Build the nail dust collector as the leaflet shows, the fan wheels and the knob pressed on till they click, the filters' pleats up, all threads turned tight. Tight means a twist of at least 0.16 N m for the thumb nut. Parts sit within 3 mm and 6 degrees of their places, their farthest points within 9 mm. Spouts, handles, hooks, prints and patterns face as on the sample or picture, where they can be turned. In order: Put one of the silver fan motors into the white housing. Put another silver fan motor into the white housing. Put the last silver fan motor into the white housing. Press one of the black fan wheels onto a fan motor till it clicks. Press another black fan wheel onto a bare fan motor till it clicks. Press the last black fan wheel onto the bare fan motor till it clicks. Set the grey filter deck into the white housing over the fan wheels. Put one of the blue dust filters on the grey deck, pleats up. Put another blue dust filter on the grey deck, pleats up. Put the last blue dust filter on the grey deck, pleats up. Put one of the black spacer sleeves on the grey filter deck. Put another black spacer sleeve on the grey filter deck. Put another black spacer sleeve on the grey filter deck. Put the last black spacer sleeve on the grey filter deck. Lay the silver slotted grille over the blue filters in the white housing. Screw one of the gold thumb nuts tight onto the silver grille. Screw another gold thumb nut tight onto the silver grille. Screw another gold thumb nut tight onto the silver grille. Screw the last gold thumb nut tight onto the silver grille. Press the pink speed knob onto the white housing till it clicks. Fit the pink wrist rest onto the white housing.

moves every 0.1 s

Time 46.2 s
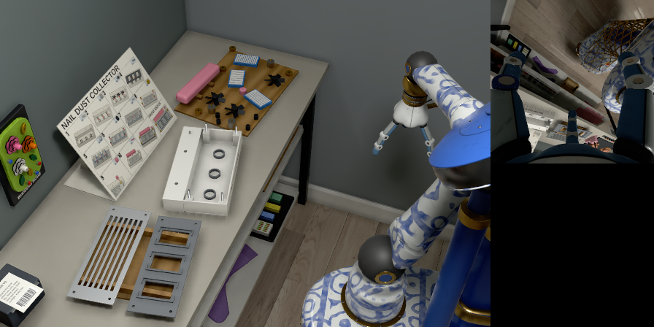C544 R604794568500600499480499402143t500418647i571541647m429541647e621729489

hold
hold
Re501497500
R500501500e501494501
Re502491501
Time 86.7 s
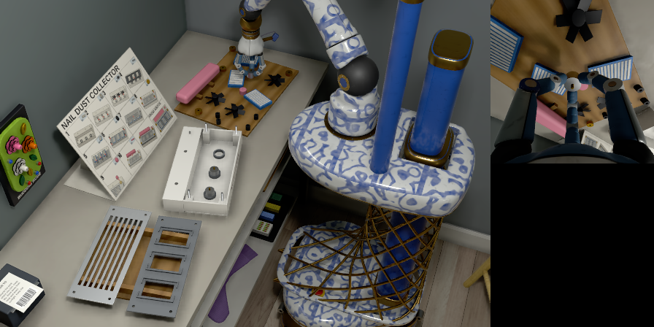C544 R501843708500600500487500401022t500482646i516509646m483510646e537719665

R471494443t500512495i485492492m514492493
R473494442t500510495i486493493m512493494
R476494442t500512495i485491492m514492493
R479493441t500513494i483490491m516491491e486487465
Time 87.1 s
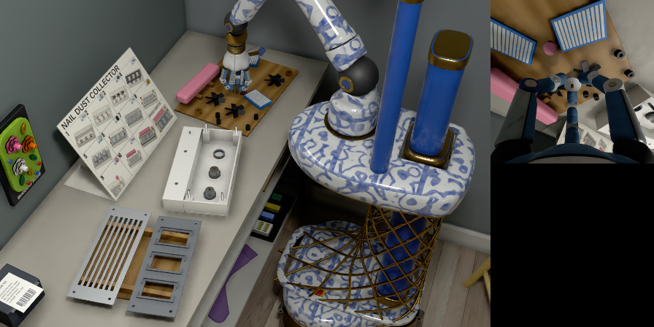C544 R492840687500600500487500401022t500482646i516510646m483510646e531713652

R482494439t500515493i481489489m518490490
R485494438
R487494438
R489494438499500501500
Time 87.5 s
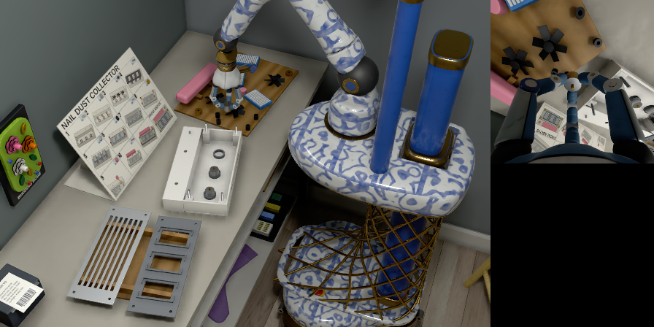C544 R484838657500600501487501401022t500482646i516510646m483510646e527708637

R490497439
R491499442
R492504449
R493508458
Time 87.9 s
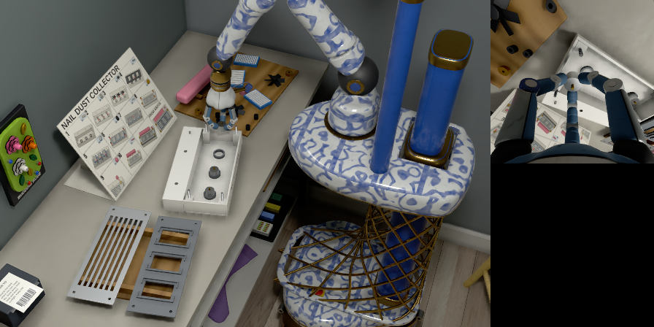C544 R481837636500600501487501401022t500482646i516510646m483510646e525706624

R495512471t500510495i487492493m512493493
R497515483499500500500
R499512492
R500506498m513493494
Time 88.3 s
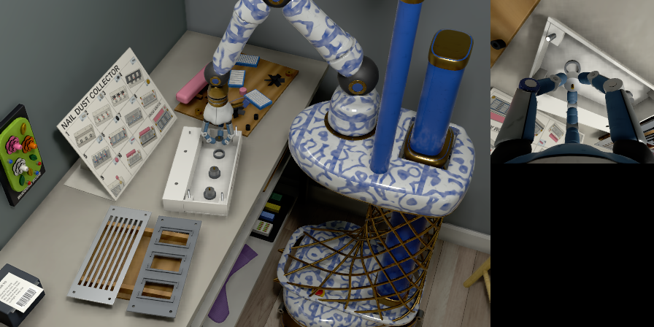C544 R480843624500600500487500401022t500482646i516510646m483510646e521709620

R500501500
hold
hold
hold
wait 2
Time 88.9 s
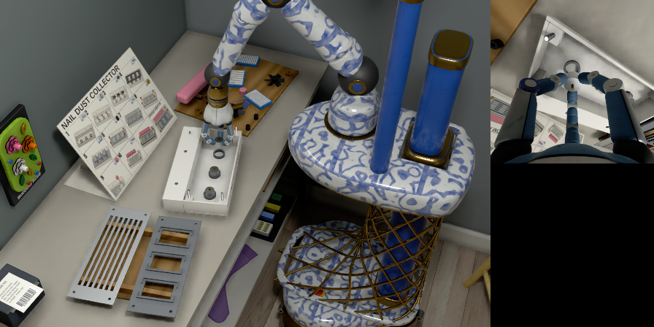C544 R480843624500600500487500401022t500482646i516510646m483510646e520710620

R499507500
R498514501
R498517501
R500515500
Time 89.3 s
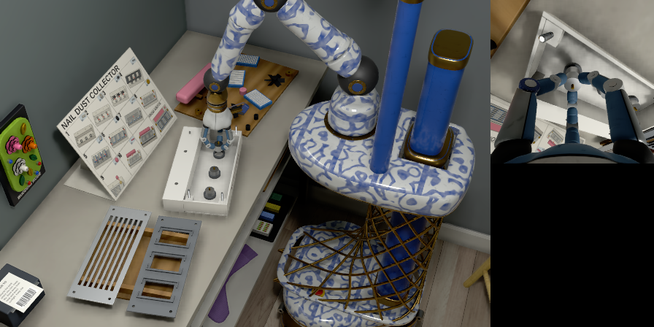C544 R479849625500600500487500401022t500482646i516510646m483510646e517713621

R501511500
R501508500
R500506500
R500505500
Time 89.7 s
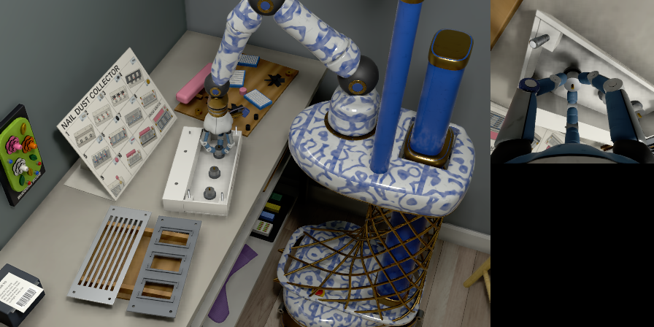C544 R479853625500600500487500401022t500482646i516510646m483510646e514716621

R500504500
R500504500
R500504500
R500503500
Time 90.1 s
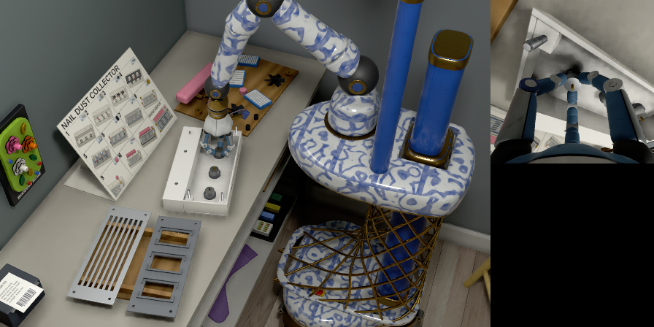C544 R479854625500600500487500401022t500482646i516510646m483510646e513717621

hold
hold
Rt500505498i493496497m507496497
Rt500501500i499500500m501500500
R500499500t500499500i501500500m499500500
